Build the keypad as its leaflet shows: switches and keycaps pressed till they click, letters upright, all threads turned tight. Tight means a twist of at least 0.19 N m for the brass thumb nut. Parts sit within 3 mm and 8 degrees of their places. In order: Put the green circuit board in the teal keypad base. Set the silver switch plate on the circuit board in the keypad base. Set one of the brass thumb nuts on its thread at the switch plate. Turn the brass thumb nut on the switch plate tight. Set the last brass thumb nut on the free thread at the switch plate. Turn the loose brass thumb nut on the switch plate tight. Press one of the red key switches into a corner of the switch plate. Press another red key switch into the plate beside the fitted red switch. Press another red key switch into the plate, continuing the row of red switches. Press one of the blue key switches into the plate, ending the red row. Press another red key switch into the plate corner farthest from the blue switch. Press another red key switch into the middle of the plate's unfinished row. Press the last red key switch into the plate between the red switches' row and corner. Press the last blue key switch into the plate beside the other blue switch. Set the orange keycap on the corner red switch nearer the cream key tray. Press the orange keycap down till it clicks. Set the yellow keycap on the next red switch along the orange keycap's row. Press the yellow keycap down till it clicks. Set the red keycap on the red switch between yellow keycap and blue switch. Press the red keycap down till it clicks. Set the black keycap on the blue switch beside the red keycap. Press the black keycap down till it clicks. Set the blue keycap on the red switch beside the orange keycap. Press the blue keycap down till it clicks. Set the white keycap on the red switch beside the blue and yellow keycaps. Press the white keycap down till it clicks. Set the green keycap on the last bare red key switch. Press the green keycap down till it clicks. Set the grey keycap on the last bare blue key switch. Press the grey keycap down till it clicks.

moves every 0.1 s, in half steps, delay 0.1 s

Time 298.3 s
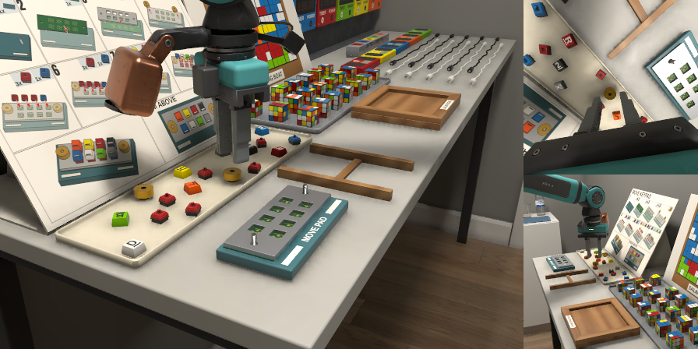C524 R486566412500600500554500416033

R500532502
R502532502
R502524500
R502514500
R502506500
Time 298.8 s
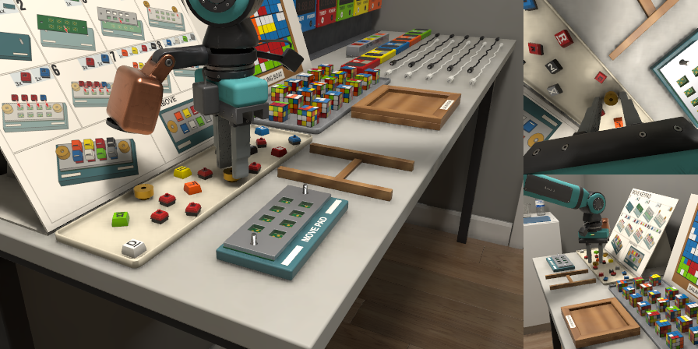C524 R486571412500600500554500416033

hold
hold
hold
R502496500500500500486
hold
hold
